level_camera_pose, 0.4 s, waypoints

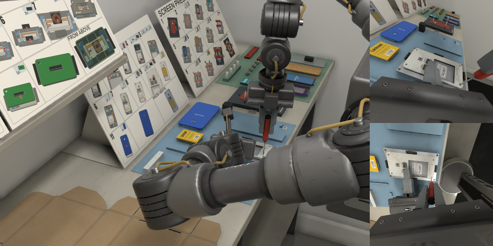R 233 717 1275, 0 100 0, 100 0 -9, 14. L 166 789 1316, 21 42 88, 97 0 -23, 0. Base. Camera 823, 2 49 87, 100 -4 0
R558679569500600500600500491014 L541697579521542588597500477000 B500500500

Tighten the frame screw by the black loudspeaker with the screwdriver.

R558679569500600500571500570000 L541699579521544587597500477000
